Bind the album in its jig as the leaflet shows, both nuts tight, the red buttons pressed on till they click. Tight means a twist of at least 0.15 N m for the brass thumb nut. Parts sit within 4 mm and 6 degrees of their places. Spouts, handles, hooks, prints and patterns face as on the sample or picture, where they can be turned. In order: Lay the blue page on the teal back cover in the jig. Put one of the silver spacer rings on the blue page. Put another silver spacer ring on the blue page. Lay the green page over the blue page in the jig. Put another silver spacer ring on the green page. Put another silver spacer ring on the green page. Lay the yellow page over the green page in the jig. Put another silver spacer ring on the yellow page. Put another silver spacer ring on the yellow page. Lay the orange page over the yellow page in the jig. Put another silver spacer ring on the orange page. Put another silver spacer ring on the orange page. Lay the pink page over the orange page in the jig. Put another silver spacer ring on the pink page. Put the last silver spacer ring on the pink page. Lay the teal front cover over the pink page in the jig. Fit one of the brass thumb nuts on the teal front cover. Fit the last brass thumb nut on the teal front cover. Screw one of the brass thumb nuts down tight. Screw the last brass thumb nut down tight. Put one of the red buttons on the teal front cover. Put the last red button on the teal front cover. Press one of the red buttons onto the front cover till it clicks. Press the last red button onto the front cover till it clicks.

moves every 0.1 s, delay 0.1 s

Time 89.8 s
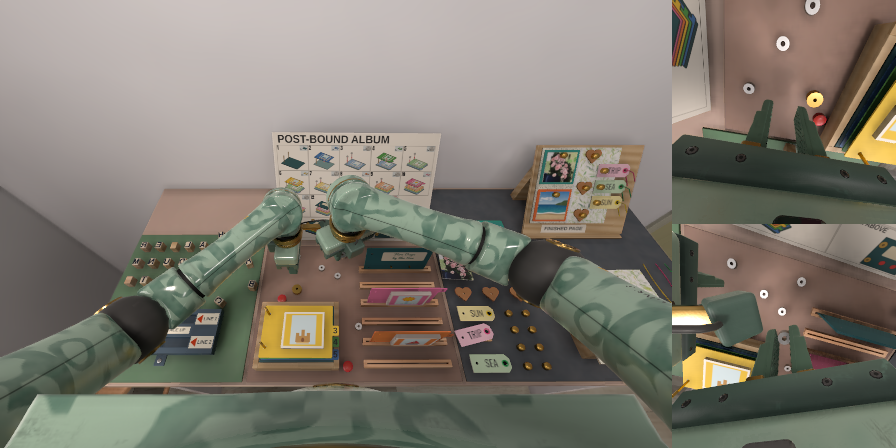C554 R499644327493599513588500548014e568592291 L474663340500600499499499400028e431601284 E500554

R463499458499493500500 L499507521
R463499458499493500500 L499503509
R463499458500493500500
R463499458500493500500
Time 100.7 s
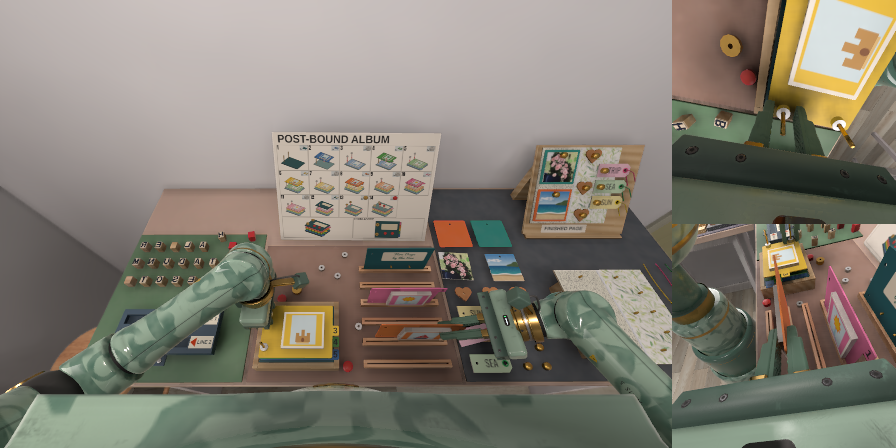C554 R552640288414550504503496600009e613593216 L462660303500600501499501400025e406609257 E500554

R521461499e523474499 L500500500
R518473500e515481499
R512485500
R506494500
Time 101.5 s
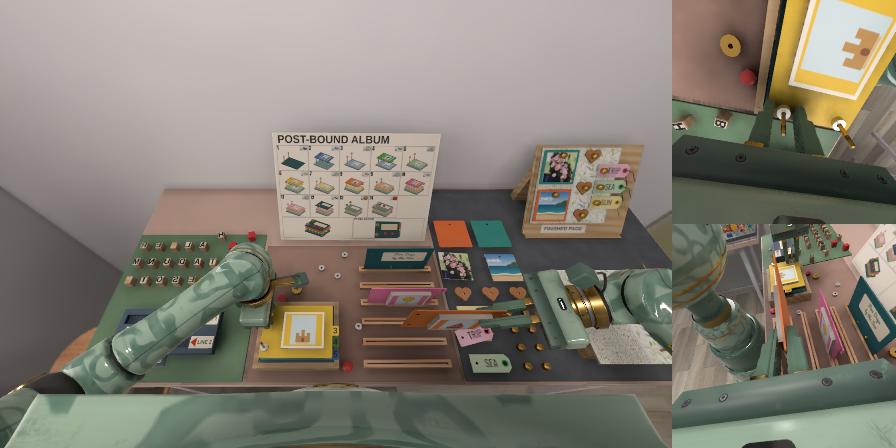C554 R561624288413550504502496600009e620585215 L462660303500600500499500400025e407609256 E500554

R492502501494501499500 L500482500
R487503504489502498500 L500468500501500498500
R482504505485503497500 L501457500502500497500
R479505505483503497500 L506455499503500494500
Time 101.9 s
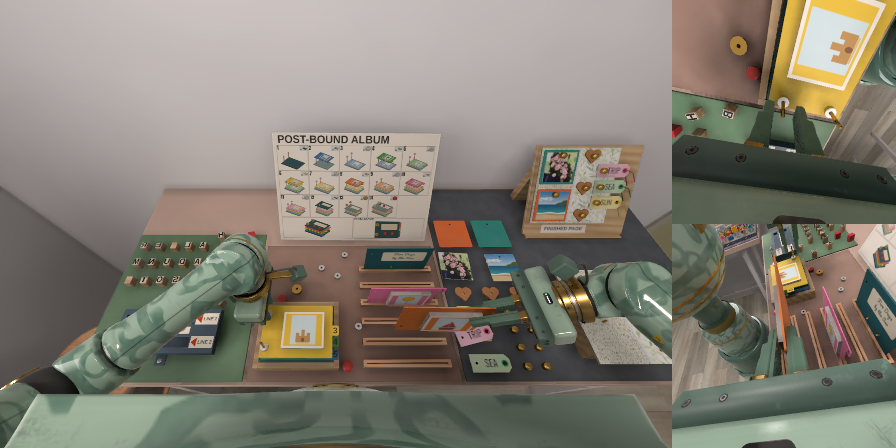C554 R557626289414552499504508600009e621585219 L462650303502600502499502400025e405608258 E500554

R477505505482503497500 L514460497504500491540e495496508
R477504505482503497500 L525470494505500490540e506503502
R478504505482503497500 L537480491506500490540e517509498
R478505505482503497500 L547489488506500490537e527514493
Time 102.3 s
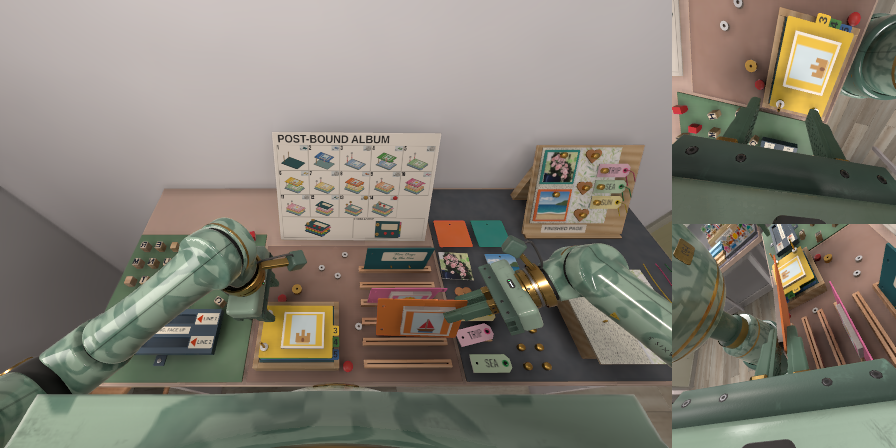C554 R545628292416553487510538592009e620588233 L473634301516598510500510400067e406607261 E500554

R477505505482503497500 L551495487506500489500e532517489
R477504506482503497500 L543498489505500491500e527513489
R477504506482503497500 L531498492503500494500e520508492
R477503506482504497500 L517499496502500496500
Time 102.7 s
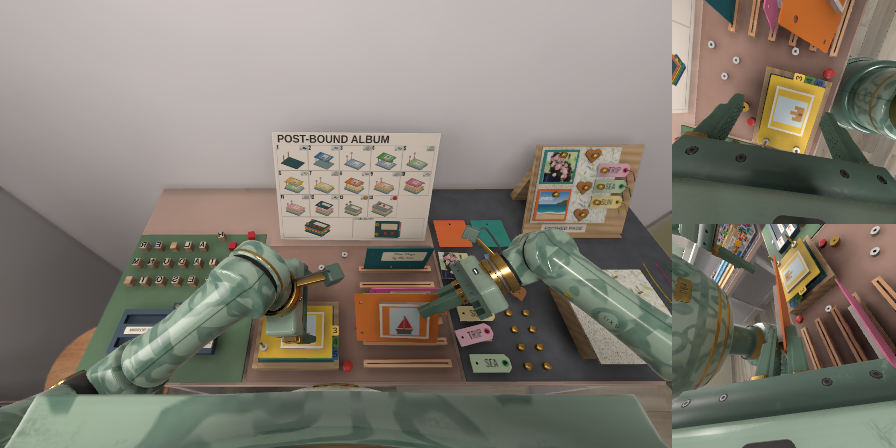C554 R537630294417552477515559580009e617592242 L490633296527595516501516401095e416612257 E500554

R477503505482504497500 L507500498
R476504505482503497500
R476504506482503497500
R477503506482503497500
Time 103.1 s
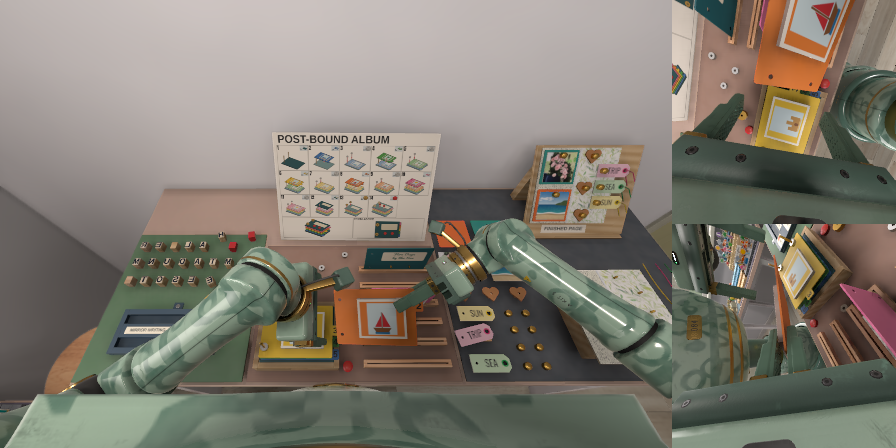C554 R525632297418546466522580556009e608596255 L493633295530594517502517401095e419613256 E500554

R477503505483503497500
R477503505483503497500
R477503506482503497500
R478503506483503497500
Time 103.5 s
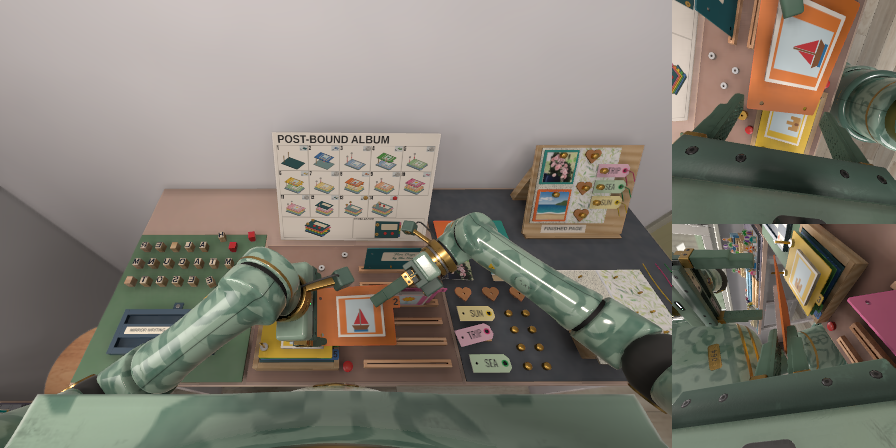C554 R515634300418539458527591532009e600599264 L493633295530594517502517401095e419613256 E500554

R481503505486503497500
R488501503491502498500
R494500501496501500500
R498500500499501500500
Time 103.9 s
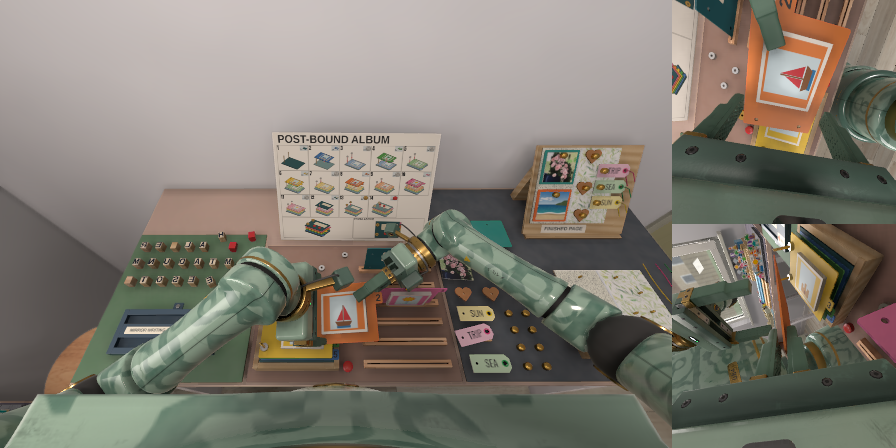C554 R509635302418535455530594517009e595600268 L493633295530594517502517401095e419613256 E500554

R500500500
R501500500500500500500
hold
hold
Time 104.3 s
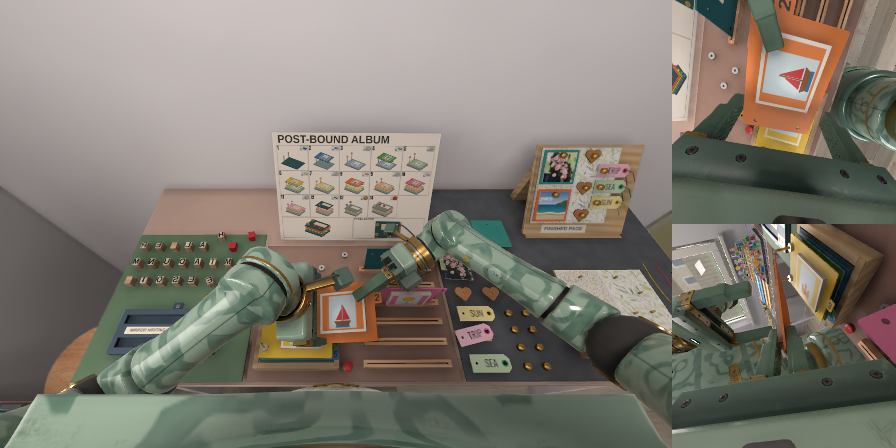C554 R509635302418534455530594517009e595600268 L493633295530594517502517401095e419613256 E500554

L501504500
L502508501
L504513503501500499500
L506517503501500498500
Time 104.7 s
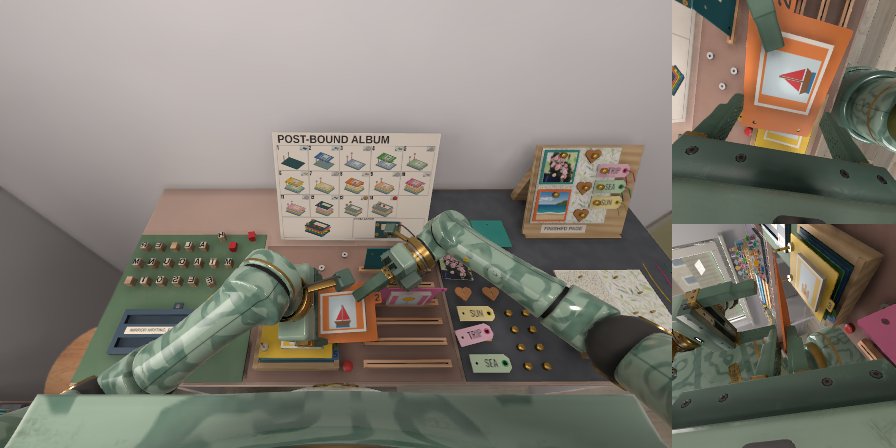C554 R509635302418534455530594517009e595600268 L494635296530594517502517401095e419613256 E500554

L504514502
L503509501
hold
hold
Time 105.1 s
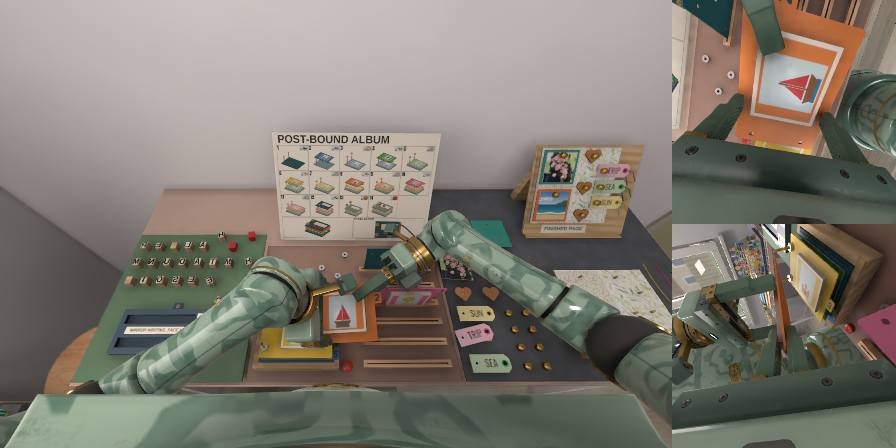C554 R509635302418534455530594517009e595600268 L495641297531593517502518402095e418614254 E500554

hold
L499500500500500500466
hold
hold
hold
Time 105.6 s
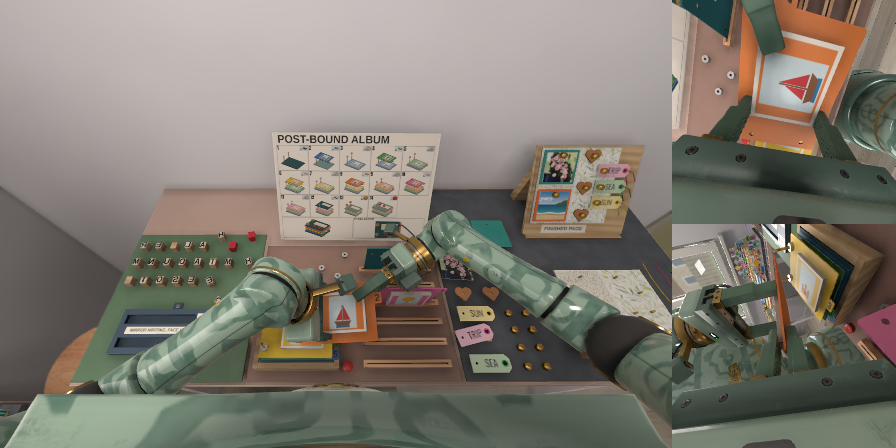C554 R509635302418534455530594517009e595600268 L495641297531593517502518402075e418614254 E500554

hold
hold
R499499500500500500517
hold
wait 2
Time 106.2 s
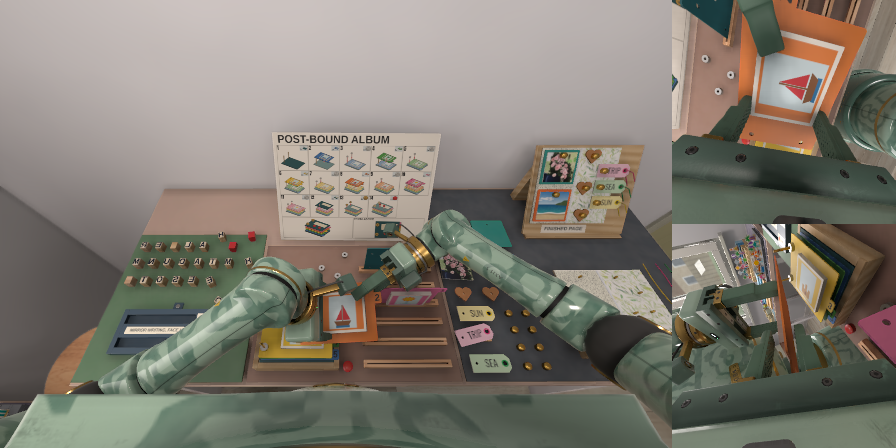C554 R509635302418534455530594517026e594600268 L495641297531593517502518402075e418614254 E500554

R506498502
R515494508
R524490514
R530487517
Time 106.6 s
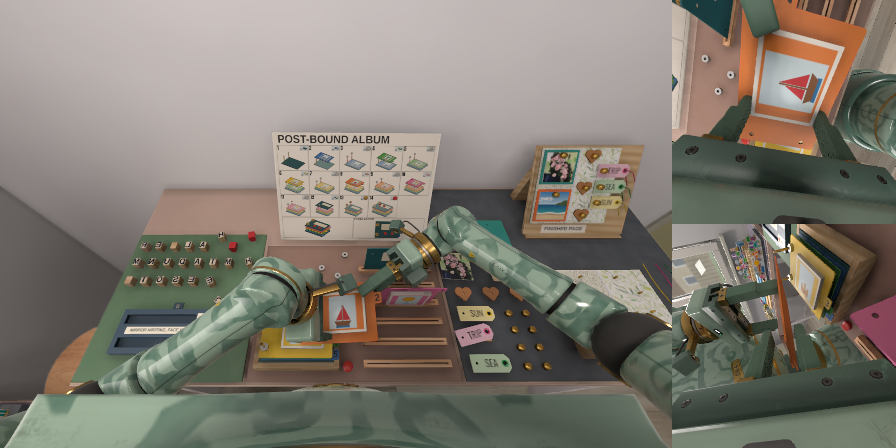C554 R514633304418535455530594517026e596599269 L495641297531593517502518402075e418614254 E500554

R528488516 L497501499499500502500
R518492510 L491503498497500505500
R507496504 L483505497495500509500
L475507496492500513500
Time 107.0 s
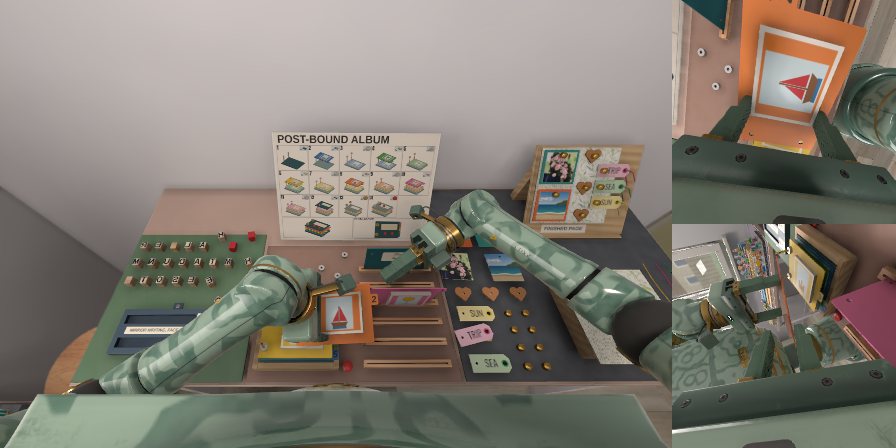C554 R524629310418534455530594517026e601594271 L491642296524596514501514401075e418613255 E500554

R500500500 L472508495491500515500
L474508496491500515500
L479507496493501513500e496495515
L486504498496501508500e493493516
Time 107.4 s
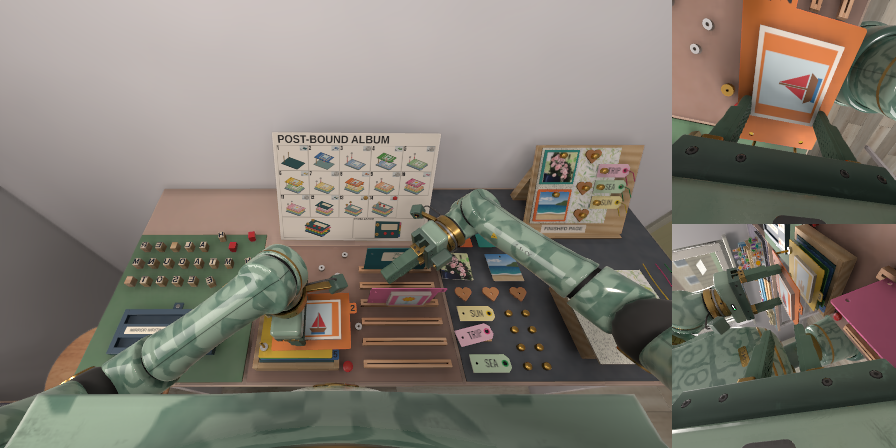C554 R524629310418534455530594517026e601594271 L482645295506600503499503400075e418612258 E500554

L492501499498500504500e494495511
Le498497505
hold
hold
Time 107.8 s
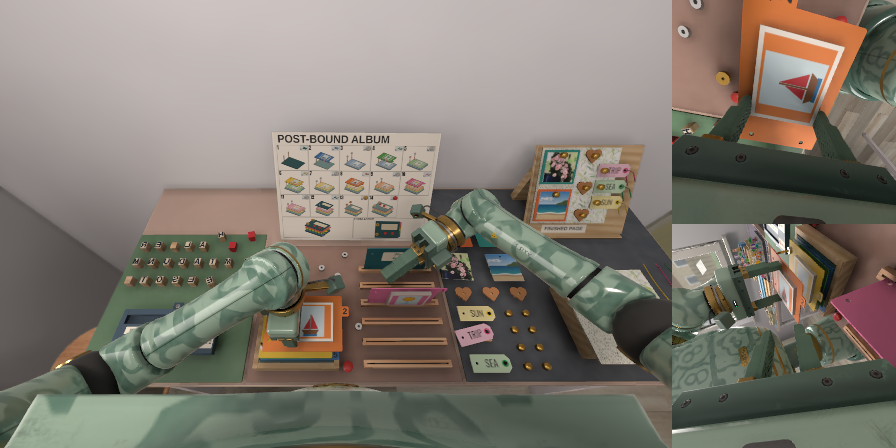C554 R524629310418534455530594517026e601594271 L479646295500600500499500400075e416610263 E500554

L500500500
hold
L498500499
L495501499
L492501499
L488502499
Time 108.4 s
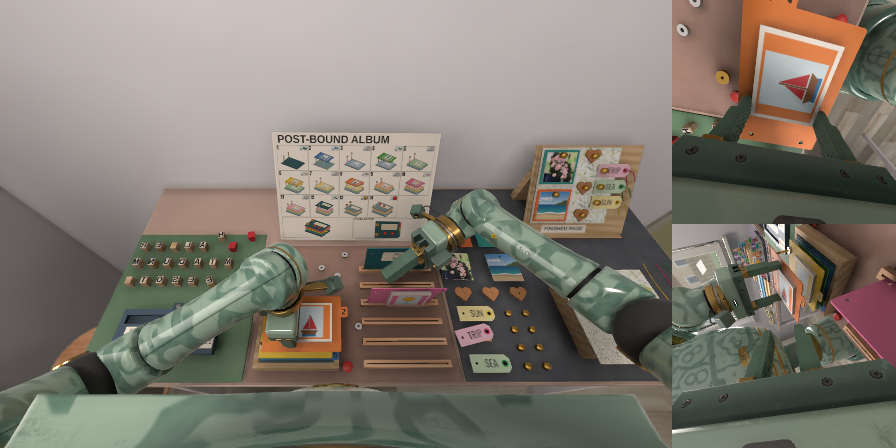C554 R524629310418534455530594517026e601594271 L478646294500600500499500400075e415610262 E500554

L489503499
L494503500
L499503500
L500503500
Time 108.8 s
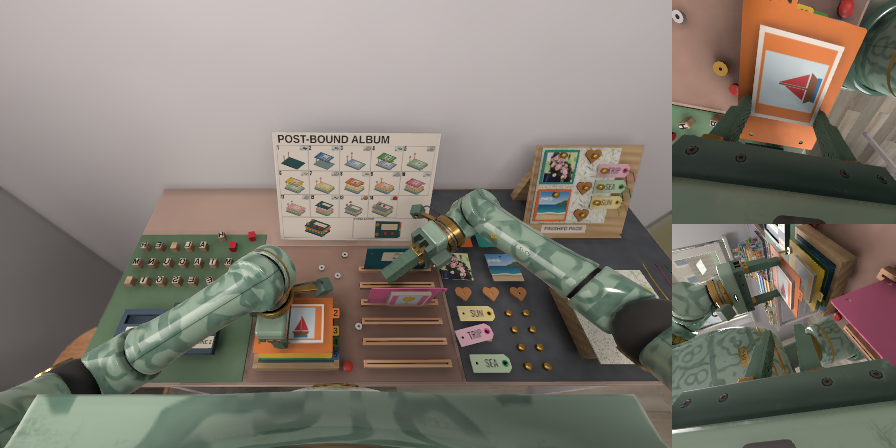C554 R524629310418534455530594517026e601594271 L474648295500600500499500400075e412610260 E500554

L500505499
L500509499
L500511500
L500511500
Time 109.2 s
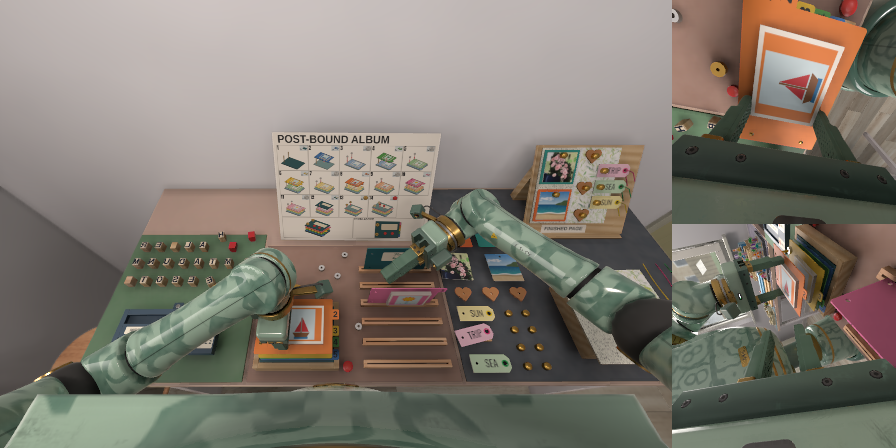C554 R524629310418534455530594517026e601594271 L474650294500600500499500400075e412610259 E500554

L500507499
L500503499
hold
hold
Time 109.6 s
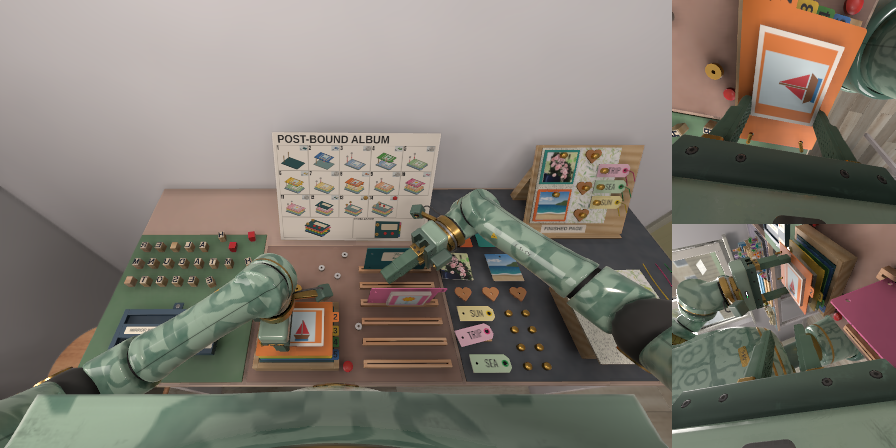C554 R524629310418534455530594517026e601594271 L474654294500600500499500400075e412611258 E500554

hold
L500506500
L500511500
L500510500e502503495
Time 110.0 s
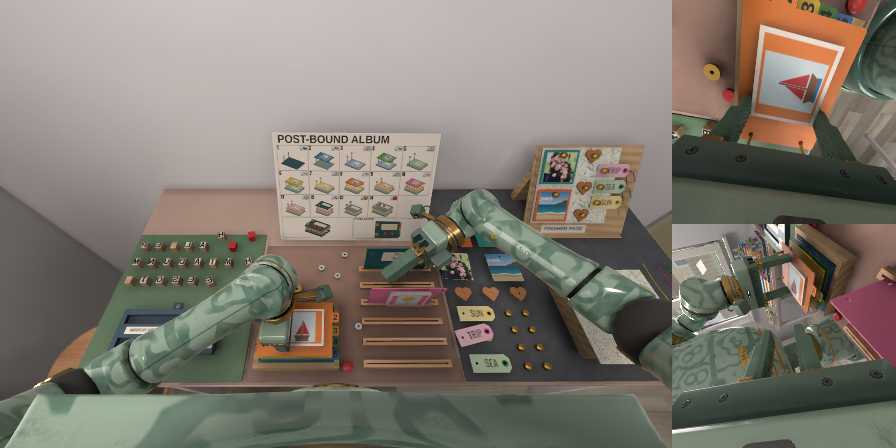C554 R524629310418534455530594517026e601594271 L474656294500600500499500400075e412611258 E500554

L500505500500500500513e502502496
hold
L500501499
hold
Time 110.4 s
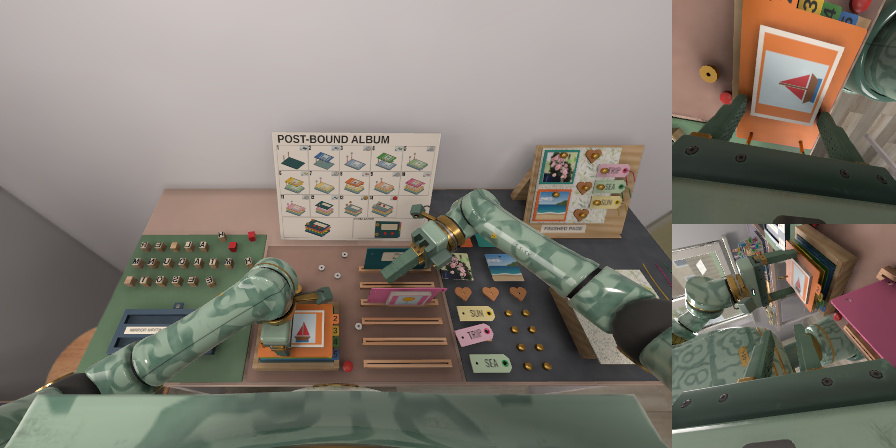C554 R524629310418534455530594517026e601594271 L474658295500600500499500400088e412611256 E500554

hold
hold
L500492500
L501484501
L503478506
